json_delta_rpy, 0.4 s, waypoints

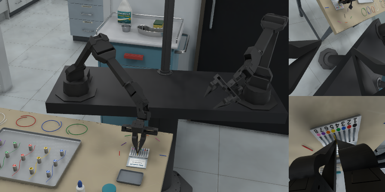R 488 -124 20, 42 -6 -90, 11 99 -1, 2. L 312 185 170, 17 -70 -70, -78 -53 34, 66. Camera 1564 -88 953, -85 -1 -52, -3 100 3

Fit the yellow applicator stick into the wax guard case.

{"right": {"position": {"x": -0.1, "y": 0.6, "z": -1.4}, "rotation": {"roll": 0.1, "pitch": -0.2, "yaw": -0.2}, "grip": 0.00}, "left": {"position": {"x": 0.1, "y": -0.2, "z": 0.1}, "rotation": {"roll": -0.1, "pitch": 0.1, "yaw": 0.0}}}
